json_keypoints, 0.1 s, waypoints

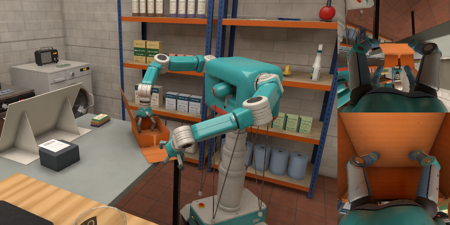R 532 -113 817, 0 -6 -100, 64 -77 5, 80, tips 0 -46 123, 48 0 123, 0 47 123, -46 0 123. L 539 264 843, -6 -72 -69, 75 42 -51, 80, tips 0 47 123, 46 0 123, 0 -47 123, -46 0 123. Base. Camera 976 1266 1424, -37 -87 -34, -92 39 2
{"right": {"points": [531.8, -106.1, 936.5, 500.5, -74.8, 814.4, 564.0, -151.3, 819.0], "thumb": [0.0, -46.3, 123.1], "index": [47.5, 0.0, 123.0], "middle": [0.0, 46.7, 122.9], "ring": [-46.3, 0.0, 122.8]}, "left": {"points": [546.9, 350.2, 925.3, 576.8, 284.6, 817.2, 501.7, 242.7, 868.0], "thumb": [0.0, 46.6, 123.1], "index": [46.4, 0.0, 123.1], "middle": [0.0, -46.7, 123.0], "ring": [-46.5, 0.0, 122.9]}, "base": [0.0, 0.0, 0.000]}

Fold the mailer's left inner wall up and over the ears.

{"right": {"points": [532.4, -103.7, 922.6, 497.3, -73.9, 800.0, 564.4, -154.3, 806.2], "thumb": [0.0, -51.3, 123.1], "index": [62.0, 0.0, 123.0], "middle": [0.0, 47.0, 122.9], "ring": [-45.8, 0.0, 122.8]}, "left": {"points": [551.1, 381.3, 893.9, 581.0, 309.6, 789.6, 505.8, 270.4, 843.2], "thumb": [0.0, 46.4, 123.1], "middle": [0.0, -47.3, 123.0]}}
